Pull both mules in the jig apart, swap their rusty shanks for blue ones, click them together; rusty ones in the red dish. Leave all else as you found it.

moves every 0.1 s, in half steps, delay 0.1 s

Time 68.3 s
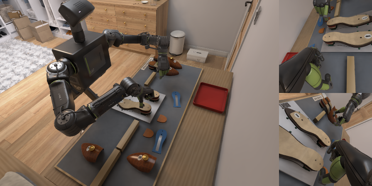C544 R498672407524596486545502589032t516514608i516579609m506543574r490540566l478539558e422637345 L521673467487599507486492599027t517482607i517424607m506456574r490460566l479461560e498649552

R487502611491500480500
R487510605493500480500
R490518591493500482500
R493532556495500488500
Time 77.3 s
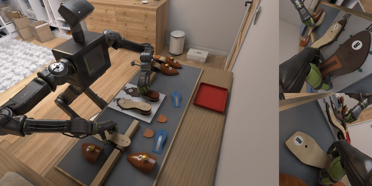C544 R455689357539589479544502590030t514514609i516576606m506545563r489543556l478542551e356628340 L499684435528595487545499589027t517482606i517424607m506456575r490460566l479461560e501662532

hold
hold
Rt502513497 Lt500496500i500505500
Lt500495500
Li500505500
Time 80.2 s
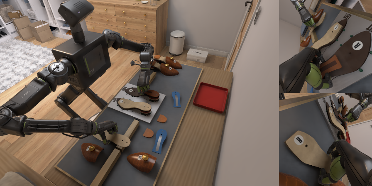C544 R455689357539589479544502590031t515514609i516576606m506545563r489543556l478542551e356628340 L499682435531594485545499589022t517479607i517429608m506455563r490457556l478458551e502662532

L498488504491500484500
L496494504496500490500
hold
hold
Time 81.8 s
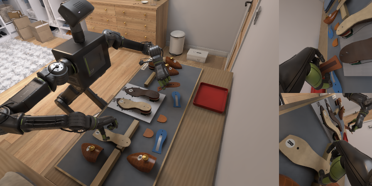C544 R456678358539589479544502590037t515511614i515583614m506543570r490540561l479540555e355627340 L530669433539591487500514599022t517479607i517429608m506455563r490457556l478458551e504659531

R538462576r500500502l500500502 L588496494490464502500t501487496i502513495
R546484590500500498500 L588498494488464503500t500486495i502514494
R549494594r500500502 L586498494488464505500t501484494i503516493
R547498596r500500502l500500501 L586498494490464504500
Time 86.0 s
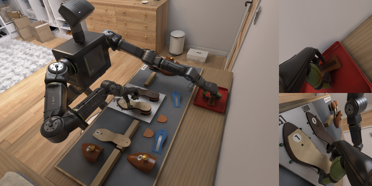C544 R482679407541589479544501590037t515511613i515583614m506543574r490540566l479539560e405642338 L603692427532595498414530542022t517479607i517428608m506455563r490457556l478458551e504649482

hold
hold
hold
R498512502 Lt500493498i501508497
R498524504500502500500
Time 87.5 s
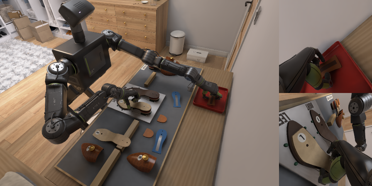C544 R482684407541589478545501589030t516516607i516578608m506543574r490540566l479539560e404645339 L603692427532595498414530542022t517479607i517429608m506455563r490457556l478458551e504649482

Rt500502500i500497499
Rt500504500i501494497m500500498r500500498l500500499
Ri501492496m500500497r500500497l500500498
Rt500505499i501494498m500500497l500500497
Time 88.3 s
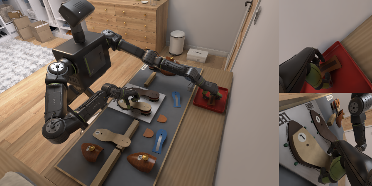C544 R482684407541589478545501589029t516517607i516579608m506544568r490540562l479540556e404645339 L603692427532595498414530542022t517479607i517429608m506455563r490457556l478458551e504649482

Rt500508498i501490497m500501498r500501498l500501498
hold
R500496502t500509498i502489497m500501498r500501498l500500498
hold
R498494500t500511497i502488496m500500498r500501498l500500498
R498490502
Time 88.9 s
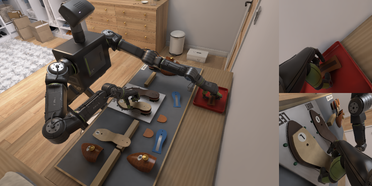C544 R482684407541589478545501589030t517517608i516579608m506545565r490542559l479541553e404645339 L603692427532595498414530542022t517479607i517429608m506455563r490457556l478458551e504649482

R498484502
R498482502t500512497i502487496m500500498r499501498l500501499
R500480500
R500484500
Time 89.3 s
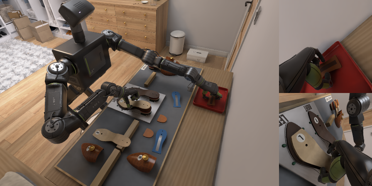C544 R482681407541589478545501589029t517517608i516578608m506545564r490543557l478541551e405644339 L603692427532595498414530542022t517479607i517429608m506455563r490457556l478458551e504649482

hold
R498496502
hold
hold
R498480502 Lt500497499i500504498
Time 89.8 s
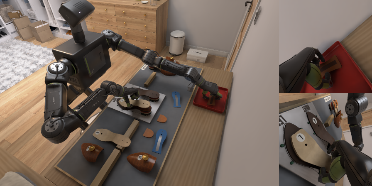C544 R482680407541589478545501589029t516517608i516578608m506545563r489543556l478542551e405643339 L603692427532595498414530542022t517479607i517429608m506455563r490457556l478458551e504649482

R496462496 Lt500499500i500501500
R485456477500498502500 Lt500502500i500498500
R474464453500498504500 L496494502t499505500i500496500
R463478432502498508500 L496476502i500495500
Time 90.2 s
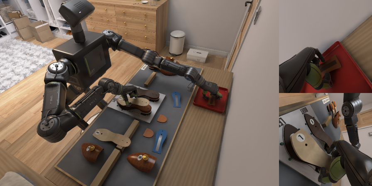C544 R479672402540589479544501590029t516517608i516578608m506545563r489543556l478542551e400637336 L603692427532595498414530542025t517481607i517427608m506455563r490457556l478458551e504649483

R454492418502496510500 L496450502i499496500m500501505r500501502l500501501
R452498412502496510500 L490420500m500502507r500502506l500502505
R454504416502496508500 L478408499500506500500m500501508r500502504l500501504
R462524430502498508500 L454424496504518498500t500499500m500500506r500503504l500501503
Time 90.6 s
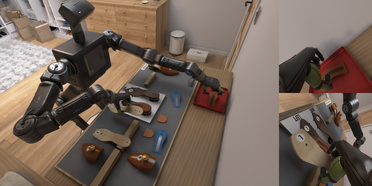C544 R470672386535592482542502591029t516517608i516578608m506545563r489543556l478542551e384634335 L602680427532595498415530543029t516484607i516423608m506457568r490459559l478460554e506648486

R471544447500498506500 L428452494508528498500m500500504r500502504l501502503
R483562471500498504500 L409478490508532500500m500500503
R494568490 L401494487508536500500i500500499l501501502
R498554502 L399500487510538500500r500499502l500500501e494530548
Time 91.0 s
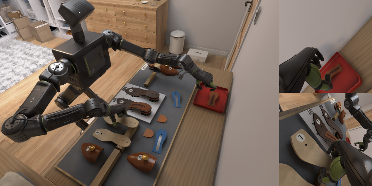C544 R464685376532593484541502591029t516517608i516578608m506545563r489543556l478542551e372635336 L583671424533594495428529564028t516483607i516423608m506457574r490461564l479462558e506657499

R500530504 L401500487510538500500l500499501
R500512502 L401500487508538500500
L399502487508538500500l500499501
L399500487510538500500r500500501
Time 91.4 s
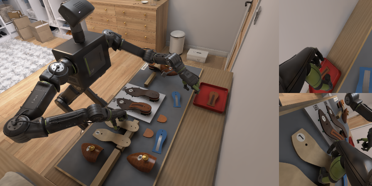C544 R465689376532593483541502591029t516517608i516578608m506545563r489543556l478542551e372636336 L562671421534594493449525583028t516483607i516423607m506457574r490460565l478461559e505662508

L401500487510536500500
Rt500512496 L401500485510536502500
L399500485510538502500
L399498485508538500500
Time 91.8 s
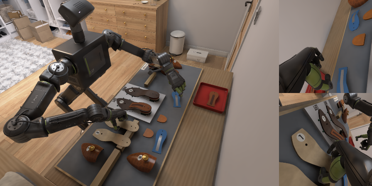C544 R465689376532593483541502591029t516517608i516579608m506545563r489543556l478542551e372636336 L540671417532594491474518595028t516483607i516423607m506457574r490460566l478461559e504663510

L401498487508538500500
L401500487510538500500
L401498487510538500500
L401498487508536500500
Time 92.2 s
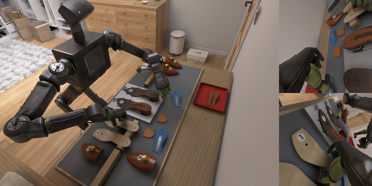C544 R465689376532593483541502591029t516517608i516579608m506545563r489543556l478542551e372636336 L519671414531595489502511599028t516483607i516423607m506457574r490460566l478461559e504664509

L403496487508536500500
L403498487508536498500
L401498487510538498500
L405506489510536500500
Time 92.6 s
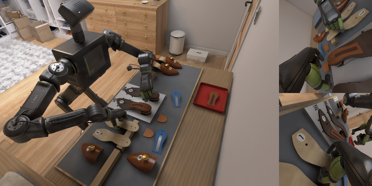C544 R465689376532593483541502591029t516517608i516579608m506545563r489543556l478542551e372636336 L498671411529595487529504596028t516483607i516423607m506457574r490460566l478461559e503663503

L415518490508532500500
L444532495504522500500
L472540499
R500498504 L490530502500502500500
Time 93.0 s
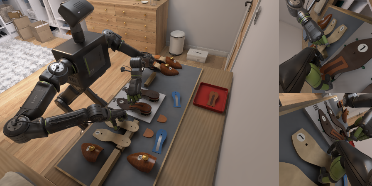C544 R464689376532593483541502591029t516517608i516579608m506545563r489543556l478542551e373636336 L485678409527595486545500590028t516483607i516423607m506457574r490460566l478461559e501666500

L498510502
hold
hold
hold
hold
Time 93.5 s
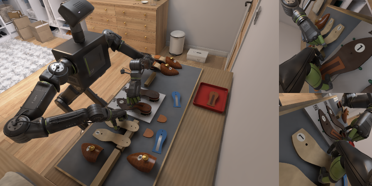C544 R465689376532593483541502591029t516517608i516579608m506545563r489543556l478542551e373636336 L485679409528595486545500589028t516483607i516423607m506457574r490460566l478461559e501667500

hold
L502498504
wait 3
L500510500500502500500i500501500
L500522500502504500500
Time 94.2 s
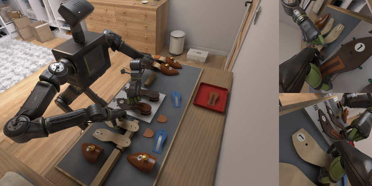C544 R465689376532593483541502591029t516517608i516579608m506545563r489543556l478542551e373636336 L485680409528595486545500589028t516483607i516423607m506457574r490460566l478461559e501667501

L500524500
L500516502
L500508502
hold
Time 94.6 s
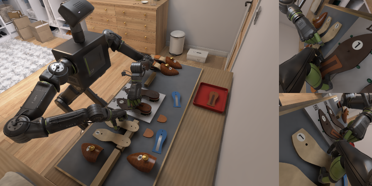C544 R465689376532593483541502591029t516517608i516579608m506545563r489543556l478542551e373636336 L486684409527595487546499589027t516482607i516424607m506457574r490460566l478461559e500669501

hold
Lt501500500
Lt501495500i500505500
hold
L498500502i501505500
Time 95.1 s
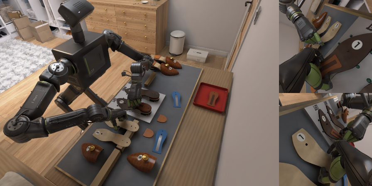C544 R465689376532593483541502591029t516517608i516579608m506545563r489543556l478542551e373636336 L486684409527595487546499589023t516480606i517427607m506457574r490460566l478461559e500669501

Li501505500
Lt500501500i500501500
Lt500498499i500503499m500500498r500499498l501500499
Lm500500497r500500497l501500497
Lt501495499i501504499m500500497
Li501505499m500500497r500500497
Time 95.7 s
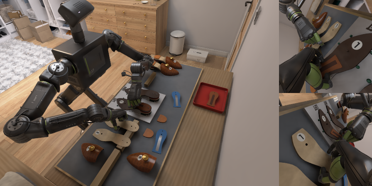C544 R465689376532593483541502591029t516517608i516579608m506545563r489543556l478542551e373636336 L485684409527595487546499589022t516479606i517428607m506457571r490460564l479461557e500669501

L500500502t501495499i501506499m500500497r500500497l500500498
Lt500494498i501507498m500500497r500500497l500500498
hold
Lt500493498m500500497r500500497l501499498
hold
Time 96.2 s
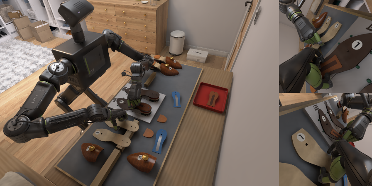C544 R465689376532593483541502591029t516517608i516579608m506545563r489543556l478542551e373636336 L485684409527595487546499589022t517479607i517428608m506457567r490460560l479460554e500669501

Lm500500497r500499497l500499498
hold
Lm500499498l500499498
L500498502t500492498i501509497r499499499l500499499
Lt501489497i502512496r499498500
Lt501488496
L500496502t501487496i502513495
L500494502t501486496i502514495
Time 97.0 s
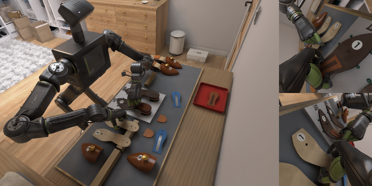C544 R465689376532593483541502591029t516517608i516579608m506545563r489543556l478542551e373636336 L486684409527595487546499589022t517479607i517429608m506456564r490458557l478459551e500669501

Rt499512495i502487497 L498488502t500491497i501510497r500499499
L498484502498500498500t500493498i501507498m500499499
L498484504496500492500
L498484504493500486500r500500499
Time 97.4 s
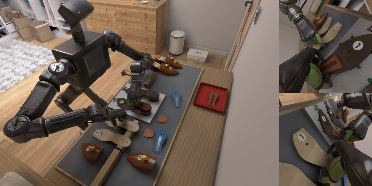C544 R465689376532593483541502591028t516519607i516580609m506545563r489543556l478542551e373636336 L485682408528595486546499589022t517479607i517429608m506455563r490457557l478458551e500668501

L496486504491500484500
L496488504491500486500
L498494504496500490500
hold
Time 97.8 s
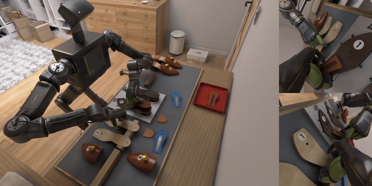C544 R465689376532593483541502591028t516519607i516580610m506545563r489543556l478542551e373636336 L485679409538591481546499589022t517479607i517429608m506455563r490457556l478459551e501668502

hold
hold
Rt500505498i501492498 L500476502
Rt499500500i500499500 L506456504500496502500
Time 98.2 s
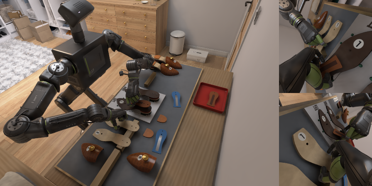C544 R465689376532593484541502591028t516519607i516580610m506545563r489543556l478542551e373636336 L486679409539590481546499589022t517479607i517429608m506455563r490457556l478459551e501668502

Rt500498501i500502504 L526448507498488504500
Rt499496503i500505507 L551452512498478506500
Rt500496504i500505507 L571468517496470506500
R500494502 L579488520496466506500
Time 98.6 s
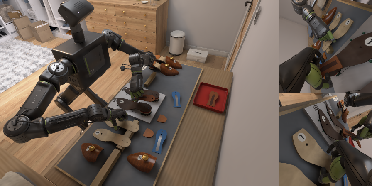C544 R465689376532593483541502591034t515516609i515585616m506545563r489543556l478542551e373636336 L495669411538591485532502595022t517479607i517429608m506455563r490457556l478459551e504662502

R498476502t500496504i500498498m500499505r500500503l500500502 L581498522496464508500
R498452502m500499506r501498506l501498505 L583498520496464508500
R498424502t500497502m500500506r500499504l500499503 L581498520496464508500
R498406502m500500506r500497504l501498505 L583498520496464506500
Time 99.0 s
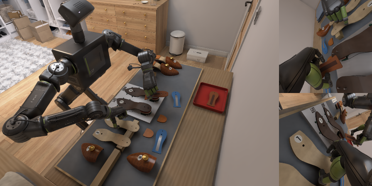C544 R464680376532593483541502591036t515512613i515583614m506544568r490541561l478540555e372634335 L513669415535594493506506600022t517479607i517429608m506455563r490457556l478459551e505662507

R498416502m500500505r500499505l501499504 L583498520496464506500
R500440502m500500504r500498503 L583498520496464508500
R500468502r500500502 L583498520496464508500
Rr500500501l500500501 L583498520498466506500
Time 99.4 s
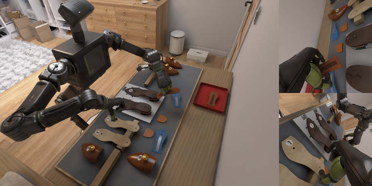C544 R464666376532593483541502591037t515511613i515583614m506544574r490540565l479539559e373631335 L531669419530595499478507597022t517479607i517429608m506455563r490457556l478459551e505661509

L581496520498466506500
L581496522496464506500t501491497i501509497
L581498522496464506500t501492497i501508497
L583498520496464506500t501490496i501510496
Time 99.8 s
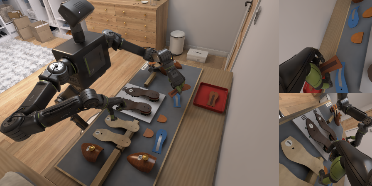C544 R464666376532593483541502591037t515511613i515583614m506544574r490540566l479539559e373631335 L547669423524597504456507590022t517479607i517429608m506455563r490457556l478459551e506659508

L583496520496464508500t501488496i502511496
L583496520496464508500t500487496i502513495
L583496522496464506500t500485495i502514494
L583498522496466506500t501484494i503515493
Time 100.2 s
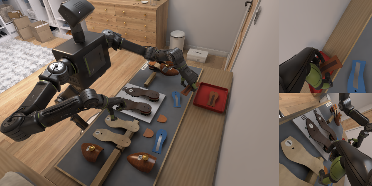C544 R464667376532593483541502591037t515511613i515583614m506544574r490540566l479539559e373631335 L567669427515599507431505572022t517479607i517429608m506455563r490457556l478459551e508653502

L583498522496466506500
L583500520496464506500t501484494
L579518520498466506500
L571540519498470504500
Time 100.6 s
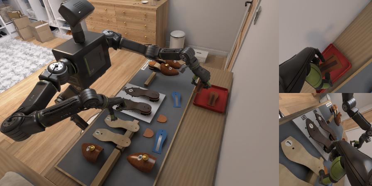C544 R464667376532593483541502591037t515511613i515583614m506544574r490540566l479539559e373631335 L583670431508599508416502554022t517479607i518429608m506455563r490457556l478459551e509646495

L545568514498480502500
L520586507
L506580504500498498500
L500556502
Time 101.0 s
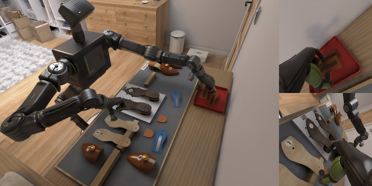C544 R464667376532593483541502591037t515511613i515583614m506544574r490540566l479539559e373631335 L591687433504600508410500544022t517479607i518429608m506455563r490457556l478459551e507645487

L498526502t501486495i501514494
L496508502t500491497i500509496l500499499
Lt500493497i500508497
hold
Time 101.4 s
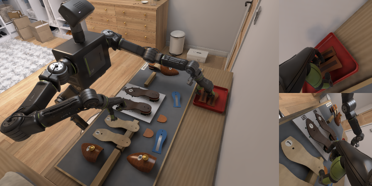C544 R464667376532593483541502591037t515511613i515583614m506544574r490540566l479539559e373631335 L591691433505600508410501544022t517479607i517429608m506455563r490457556l478458551e507647487

hold
L500502504
L500506502
L498508502
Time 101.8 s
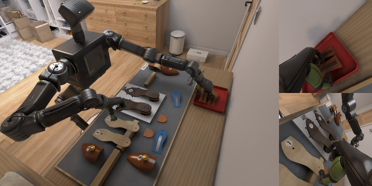C544 R464667376532593483541502591037t515511613i515583614m506544574r490540566l479539559e373631335 L591692433505600508410501543022t517479607i517429608m506455563r490457556l478458550e507647487

L498506502
L498508502
L498498502t500491497i502510496l500501501
hold
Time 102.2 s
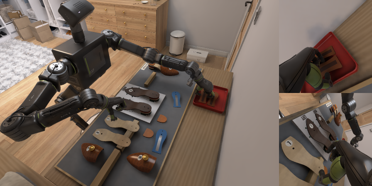C544 R464666376532593483541502591037t515511613i515583614m506544574r490540566l479539559e373631335 L591692433505600508410501544022t517479607i517429608m506455563r490457556l478458550e506647486

hold
hold
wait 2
Lt500495499i501506498
Lt500499500i500501500
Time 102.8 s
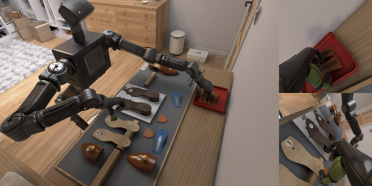C544 R464667376532593483541502591037t515511613i515583614m506544574r490540566l479539559e373631335 L591692433505600508410501544022t517479607i517429608m506455563r490457556l478458551e506647486

Lt500502500i500498500
Lt499504500i499496500
Lt499505500i500495500
Li500496500
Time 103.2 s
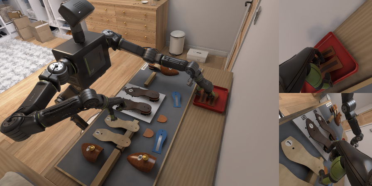C544 R464667376532593483541502591037t515511613i515583614m506544574r490540566l479539559e373631335 L591692433505600508410501544026t516481607i517426608m506455563r490457556l478459551e506647486

Lt499503501i500498500
Lt500502500
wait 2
L498490504t501501500
L498472502
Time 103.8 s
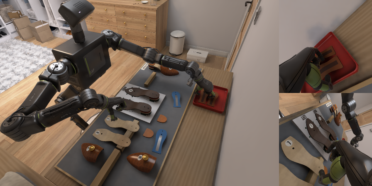C544 R464667376532593483541502591037t515511613i515583614m506544574r490540566l479539559e373631335 L591692433505600508410501544031t516484607i517423608m506455563r490457556l478459551e506647486

L490460495t501499500m500501503r500502502l501501502
L473462481500498500500t500498499m500502507r500501504l501502503
L452476464500496500500i499500499m500502507r500503505l501502506
L433488445498496500500m500501507r500501506l500500504
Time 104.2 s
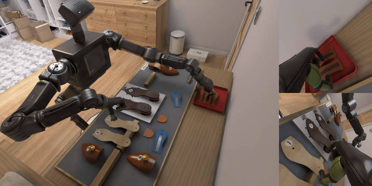C544 R464667376532593483541502591037t515511613i515583614m506544574r490540566l479539559e373631335 L587685430505600508410501543029t517483607i517423608m506456567r490458559l478460553e506648487

L421496436500496500500m500500505r500500504l500500502
L419498436500494500500r500499503l500500502
L419498436r500500502
L419498436500496502500m500500501r500500502
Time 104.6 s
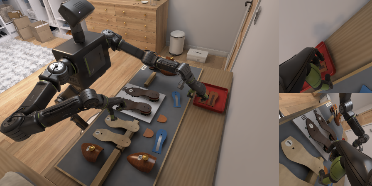C544 R464667376532593483541502591037t515511613i515583614m506544574r490540566l479539559e373631335 L571685416505600508408502539028t516483606i516423608m506457573r490459564l478461557e503654483

L421498434500494502500l501500501
L421498434500494500500r500500501l501500501e478500455
L419498436500496500500e482492459
L421496436500496500500l500500501e486478461
